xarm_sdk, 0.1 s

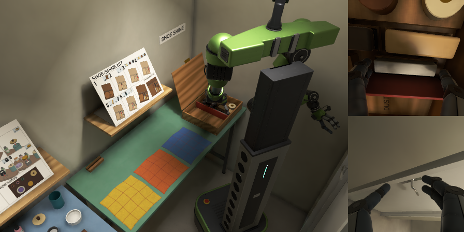R -139 -489 1092, -94 -16 -29, -32 27 91, 66, tips 0 -42 145, 12 41 147, -12 41 146. L 471 -86 877, 0 0 -100, -87 -49 0, 126, tips 0 80 143, 12 -78 144, -12 -78 144. Base. Camera -888 858 2240, 70 -29 -66, -38 -92 0
right.set_servo_cartesian([-139.1, -488.7, 1091.6, 107.5, -17.6, -85.8])
right.set_gripper_position(443)
right.move_thumb(0.0, -41.9, 145.0)
right.move_index(11.5, 41.0, 146.8)
right.move_middle(-11.5, 40.8, 146.2)
left.set_servo_cartesian([471.3, -86.5, 877.1, 179.9, 0.3, -60.4])
left.set_gripper_position(850)
left.move_thumb(0.0, 79.8, 142.9)
left.move_index(11.5, -78.2, 144.4)
left.move_middle(-11.5, -78.4, 143.9)
base.move(0.0, 0.0, 0.0)

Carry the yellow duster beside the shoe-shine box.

right.set_servo_cartesian([-138.9, -488.8, 1091.6, 107.5, -17.7, -85.8])
right.move_thumb(0.0, -42.5, 145.0)
right.move_index(11.5, 41.0, 146.9)
right.move_middle(-11.5, 41.1, 146.2)
left.set_servo_cartesian([471.7, -83.9, 903.4, 179.8, -0.3, -59.9])
left.move_thumb(0.0, 80.5, 143.0)
left.move_index(11.5, -78.4, 144.4)
left.move_middle(-11.5, -79.0, 143.7)
